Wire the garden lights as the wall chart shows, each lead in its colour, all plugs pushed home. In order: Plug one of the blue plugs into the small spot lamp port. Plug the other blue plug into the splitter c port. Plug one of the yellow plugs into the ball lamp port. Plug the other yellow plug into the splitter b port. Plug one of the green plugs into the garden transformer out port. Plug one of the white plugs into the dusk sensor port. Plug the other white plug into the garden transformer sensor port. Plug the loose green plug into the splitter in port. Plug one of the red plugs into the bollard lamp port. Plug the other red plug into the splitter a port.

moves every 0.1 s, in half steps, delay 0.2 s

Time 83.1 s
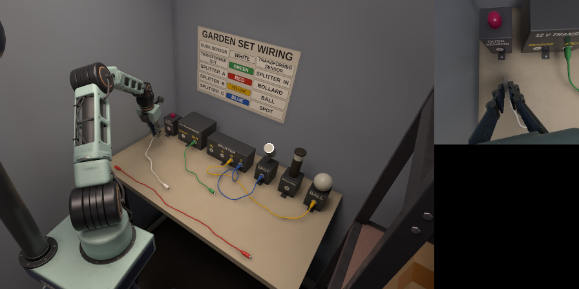C537 R433700526510597523591500459013e412590433

R516518545503518500500
R514514530503510500500
R509508516
R504504507
hold
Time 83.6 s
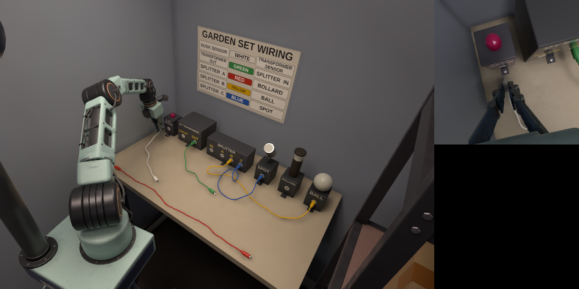C537 R435704539515597521581500441013e414607442

hold
R500500500
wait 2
R504500502
R508500503
R510500505
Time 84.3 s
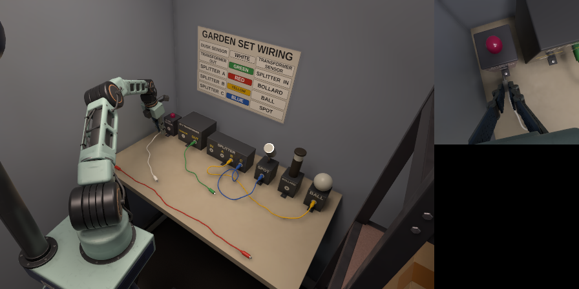C537 R436704540515597521581501441013e414608443

R511500506
R510500508
R507500507
R505500509
R507500510
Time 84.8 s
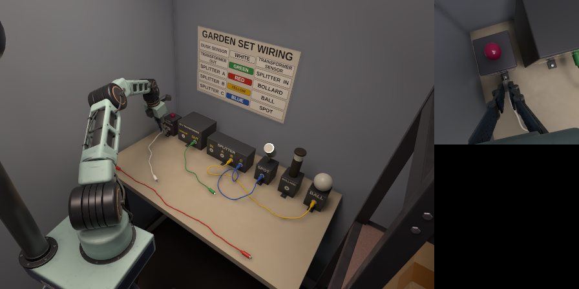C537 R439704542515597521581501441013e417610444

R508500509501502499500
R511498512
R512494513504500499500
R514496512504500499500
hold
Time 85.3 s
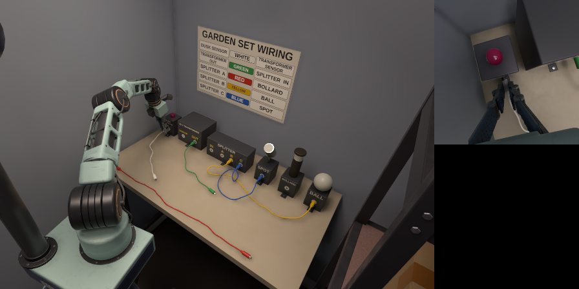C537 R440704544515597521581501441013e418613445

R510496508
hold
R510496508503500497500
R511496509
R515496514504500496500
R519496518506500495500
R523496522
R524494524507500496500
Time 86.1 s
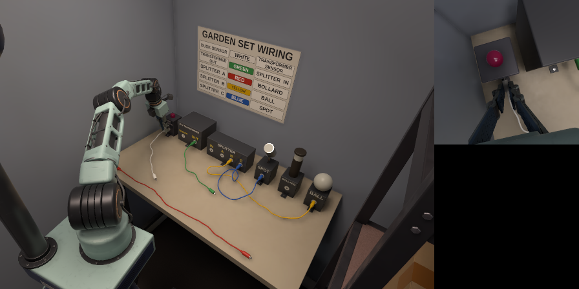C537 R440704544515597522581501441013e419614445

R524494524509500495500
R527494524
hold
R523498520
hold
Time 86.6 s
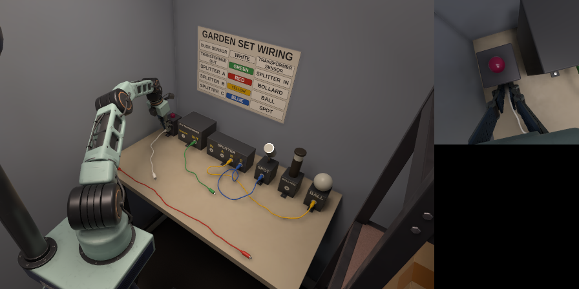C537 R442704547516596523581501441013e421616446

hold
R516498515504500496500
R511498509501500499500
R504498504499500501500
R500500500497500503500
R499500499
hold
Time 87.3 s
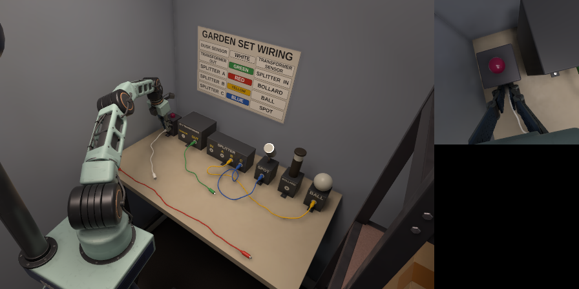C537 R442704547515596522581501441013e422617446

hold
R499500499499500499514
hold
hold
hold
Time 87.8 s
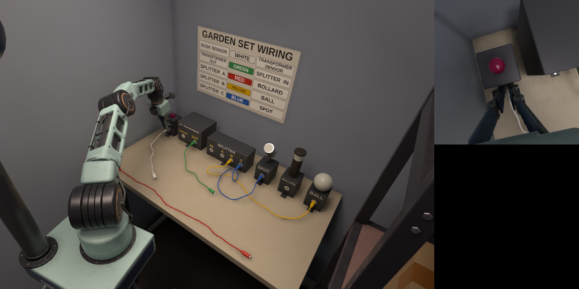C537 R442704547515597521581501441015e422617447

hold
hold
R497492497500502500500
R496482493500504500505
R497472481500510500500
R497468470500518500500
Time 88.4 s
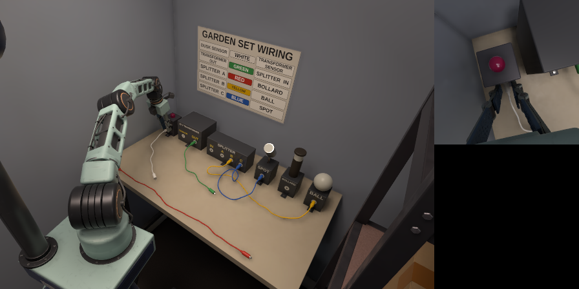C537 R441703546515597521580500440027e421617446

R498472462500526500500
R501478453499534501500
R505486452499536501500
R505490452500536500500e466472480
R506492449500538500500
